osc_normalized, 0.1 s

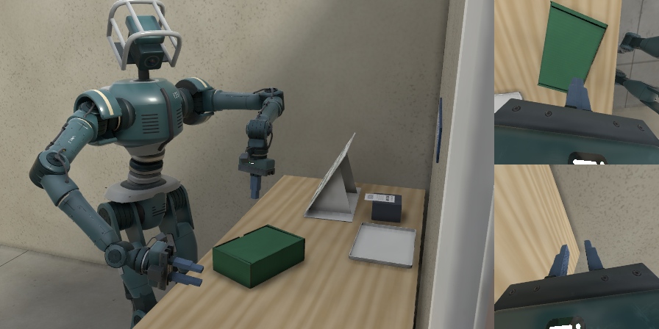R 633 -344 160, 88 45 -16, 19 -3 98, 30. L 496 43 230, 1 -9 -100, -100 -2 -1, 0. Base. Camera 1440 -1090 768, -63 73 -28, 76 65 -1

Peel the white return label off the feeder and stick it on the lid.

[0.000, 0.000, 0.000, 0.000, 0.000, 0.000, 0.45, 0.000, 0.000, 0.000, 0.000, 0.000, 0.000, 0.99, 0.014, 0.072, 0.046]
